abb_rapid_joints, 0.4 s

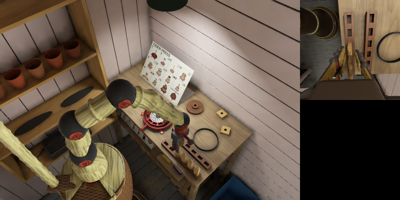R joints 76 6 47 94 0 34 -111, 144 -476 144, -1 1 -100, 57 -82 -1, 28. Torso joints 435. Base. Camera -497 -314 1442, 61 -2 -79, -9 -99 -5
MoveAbsJ [76.5,6.0,47.0,93.5,-0.3,33.9,-111.2], vmax, fine, tool0;
g_MoveTo 28.1;
Set_torso [435.1];
Set_base [0.0,0.0,0.0];

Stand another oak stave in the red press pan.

MoveAbsJ [76.6,7.9,48.3,92.9,0.0,31.3,-111.6], vmax, fine, tool0;
g_MoveTo 0.1;
